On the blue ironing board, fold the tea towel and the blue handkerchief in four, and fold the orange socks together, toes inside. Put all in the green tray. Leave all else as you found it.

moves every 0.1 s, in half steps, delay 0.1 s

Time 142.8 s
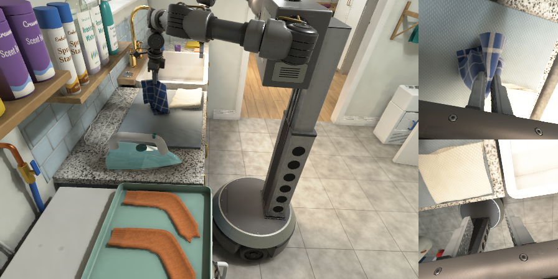C537 R498618596499598482502518598050e536531654 L443630534489598515502486599010e482548473

hold
L499522488508500497500
L501546472519502494500
L499562456525502493500e477550397
R498498496502498500500 L498564445529502495500e481556381
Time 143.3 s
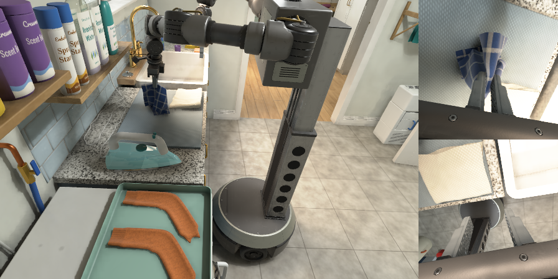C537 R498618597499598482502518598050e536531654 L443636531492597522502478598010e480552467

L499564436530502497500e488562370
L502562430532502498500e501570359
L500556428534500500500e511566364
L500558426534500500500e524570374
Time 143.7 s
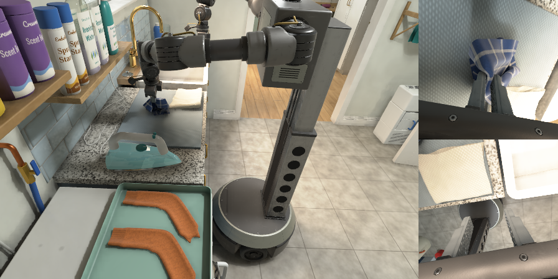C537 R498618596499598483501517598050e536531654 L443649518494591542503458591010e478564442

L500560424534502500500e530572389
L500558428534502500500
L499550437528500501500
L499536454520500500500
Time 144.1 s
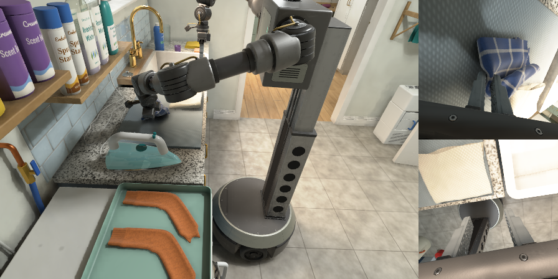C537 R498618596499598483501517598050e536531654 L443661503495579562503438579010e483578420

L501518476512500499500
hold
hold
hold
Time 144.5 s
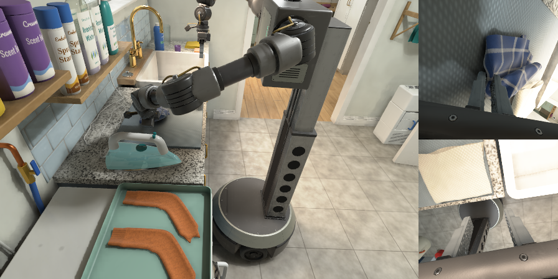C537 R498618596499598483501517598050e535531654 L443664499494574567503433574010e487583413

hold
hold
L498498496500500500518
L499494492
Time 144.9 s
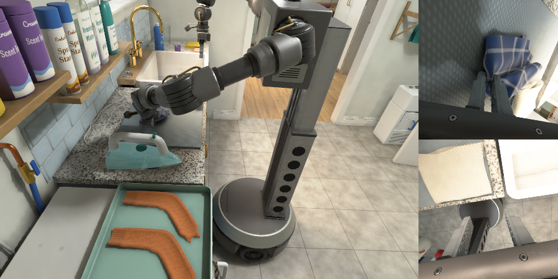C537 R498618596499598483501517598050e535531654 L443664499495574567503433574010e487583413

L498488482
L499480470
L500458466498500500500
L502434464496500502500
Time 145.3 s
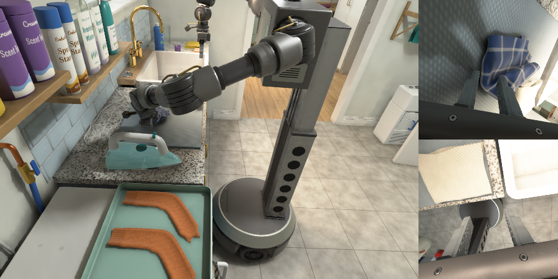C537 R498618597499598483501517598050e535531654 L442661494494574567503433574028e488582410

L510414449484500502500
L518406430470500501500
L521404416462498502500
L522406408458498501500e501386470
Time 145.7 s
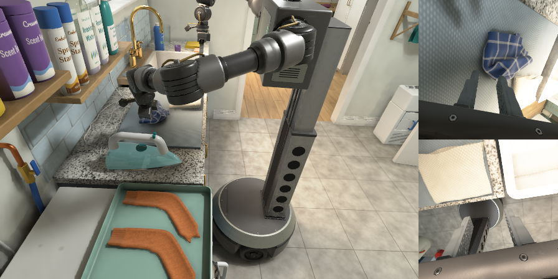C537 R498618596499598483501517598050e535531654 L444644483493582556504444583028e489569401

L523410402454496501500
L521412402454492499500
R500500500 L519420395458478495500
L514436387465460490500
